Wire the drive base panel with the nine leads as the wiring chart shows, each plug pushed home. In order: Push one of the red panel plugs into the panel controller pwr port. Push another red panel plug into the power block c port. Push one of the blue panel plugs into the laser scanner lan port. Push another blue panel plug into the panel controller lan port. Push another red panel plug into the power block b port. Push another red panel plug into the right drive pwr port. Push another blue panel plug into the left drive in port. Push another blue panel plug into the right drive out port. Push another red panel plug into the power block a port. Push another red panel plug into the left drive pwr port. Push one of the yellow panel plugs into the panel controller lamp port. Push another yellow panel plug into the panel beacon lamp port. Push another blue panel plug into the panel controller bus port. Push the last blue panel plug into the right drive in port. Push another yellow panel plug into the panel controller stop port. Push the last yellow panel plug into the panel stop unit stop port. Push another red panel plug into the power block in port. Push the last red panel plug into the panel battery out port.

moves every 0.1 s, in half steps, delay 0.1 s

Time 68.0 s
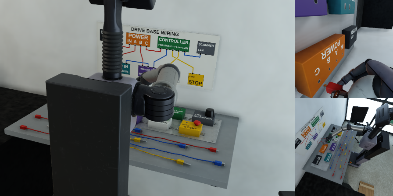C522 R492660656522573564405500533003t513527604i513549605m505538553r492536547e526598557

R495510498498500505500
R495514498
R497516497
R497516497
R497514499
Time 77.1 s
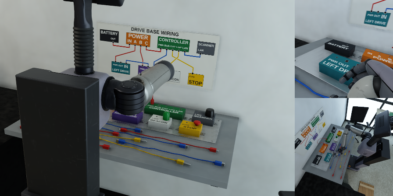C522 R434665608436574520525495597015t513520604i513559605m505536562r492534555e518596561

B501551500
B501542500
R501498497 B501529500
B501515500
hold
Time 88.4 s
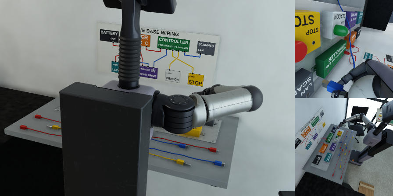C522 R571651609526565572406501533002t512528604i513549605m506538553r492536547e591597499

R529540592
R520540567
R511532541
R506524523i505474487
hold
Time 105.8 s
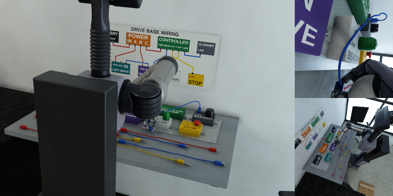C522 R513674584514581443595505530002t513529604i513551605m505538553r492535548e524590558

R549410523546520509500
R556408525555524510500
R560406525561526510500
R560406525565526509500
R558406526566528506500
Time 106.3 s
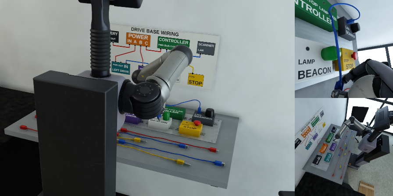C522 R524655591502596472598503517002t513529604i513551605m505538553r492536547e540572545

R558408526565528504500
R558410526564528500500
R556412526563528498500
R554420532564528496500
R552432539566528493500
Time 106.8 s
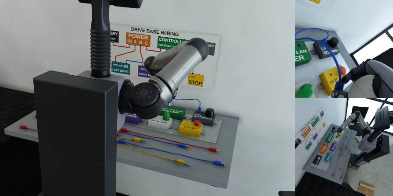C522 R536638598499599517600501499002t513529604i513551605m505538553r492536547e549564531

R547456553565528491500
R542480568564528490500
R535504581564528488500
R532522588563526486500
R528542590558524485500
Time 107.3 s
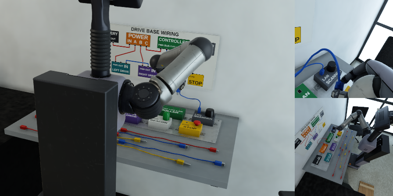C522 R544631609510584553598500481002t513529604i513551605m505538553r492536547e549565531

R527562588550522486500
R523588581536516489500
R521610571523510492500
R517616558
R513610547
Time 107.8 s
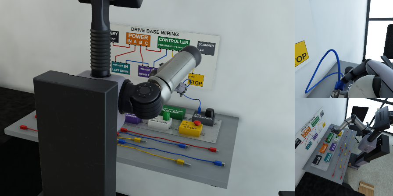C522 R551643627525562574595500468002t513529604i513551605m505538553r492536547e543577545

R509582531
R504554518
R501528508
R499512503502500499500
hold
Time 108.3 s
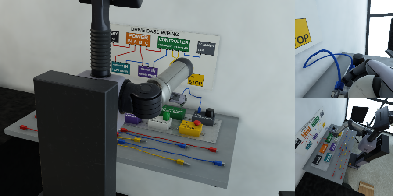C522 R553659634526561575594500467002t513529604i513551605m505538553r492536547e538591552

R497500499
hold
hold
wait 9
R498500501495504504500
R499500503488510507500
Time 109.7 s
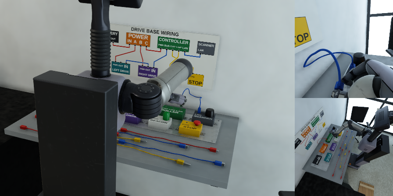C522 R553660634526560575594500467002t513529604i513551605m505538553r492536547e538591553

R497500503484514508500
R497500503483514511500
R497500503483514511500
R497502503481514511500
R497502503481516511500
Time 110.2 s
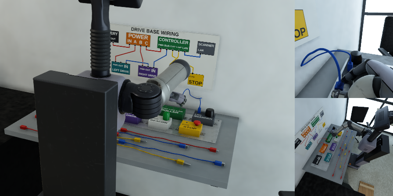C522 R553660635529568567591501460002t513529604i513551605m505538553r492536547e536592554

R499502503483516511500
R499504503488510507500
R498508501
R498512501
R497512499
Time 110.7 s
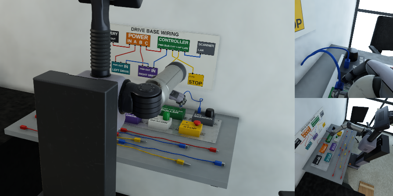C522 R553662635529577557588502452002t513529604i513551605m505538553r492536547e532596556

hold
R499504498
hold
hold
R497492499
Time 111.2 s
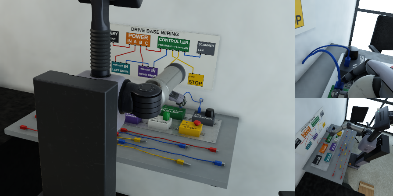C522 R553663635530577557588502452002t514529604i513551605m505538553r492536547e532597556

R497484499
R497484499
hold
R497492499
hold
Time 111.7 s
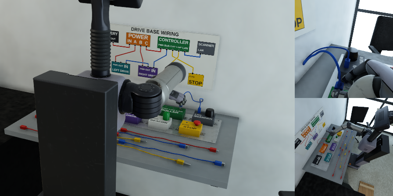C522 R553662635529577556588502452002t513529604i513551605m505538553r492536547e532596556

hold
hold
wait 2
R497500499502502493500
R497502499503504486500
R496504499506504481500
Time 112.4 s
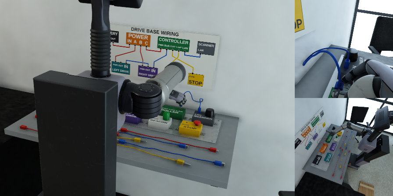C522 R553662635531576557587501451002t513529604i513551605m505538553r492536547e532596556

R496504499505504479500
R495506498505502483500
R497506497
R499508498
R499508498
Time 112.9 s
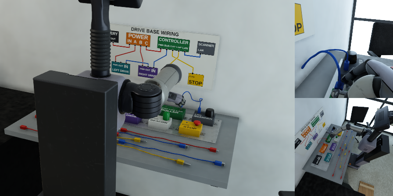C522 R553663635540571558586493450002t513529604i513551605m505538553r492536547e528599558

R497506499
hold
hold
hold
hold
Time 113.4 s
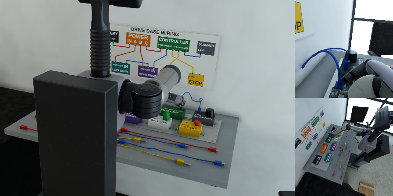C522 R553664635540571558586493450002t514529604i513551605m505538553r492536547e528600558

R497506499t502529485i506472485
R496514499t502531484i506470484
R494520500i506470483
R494524500
R492524501
R492528501
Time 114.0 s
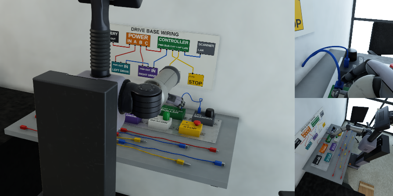C522 R553666635541570559586493449002t514530604i514551605m505538553r492536547e527602558

R492532501
R492536501
R492534503t502530484
hold
R496518501
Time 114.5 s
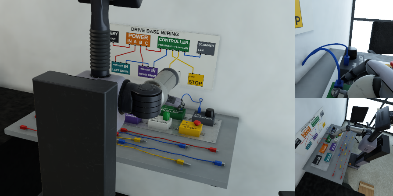C522 R552667635541569559586492449001t515530603i514551605m505538553r492536547e526603559

R500510500
R500508500
hold
hold
hold
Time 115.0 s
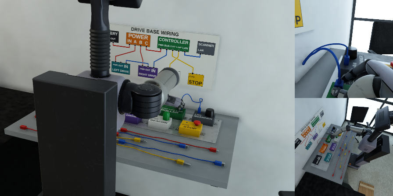C522 R552667635541570559586492450001t516531603i514552605m505538553r492536547e526603559

R500498500
R502488499t501523489i504475488
R502486499t500508497i501491497
Rt501499500i501501500
Rt501499500i501502500
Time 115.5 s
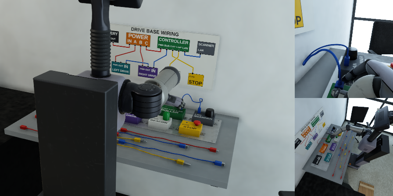C522 R553667635540571558586493450003t514529604i513553605m505538553r492536547e527601558

R499490498t502498500i501503500
Rt501498500i500503500
Rt501498499i500503500
Ri500501500
Ri500499500
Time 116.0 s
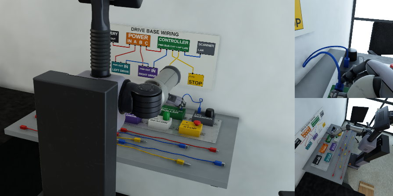C522 R553666635540571558586493450008t516526603i514557605m505538553r492536547e527601558

Rt499498501i499499500m500499503r500499502
R497496499t498497501i499500500m500500505r500499504
Rm500500505r500499505
R497496497t498498501m500500505r500499505
R492500490m500499504r500499504
R485502482501500497500i499500500m500499503r500499503
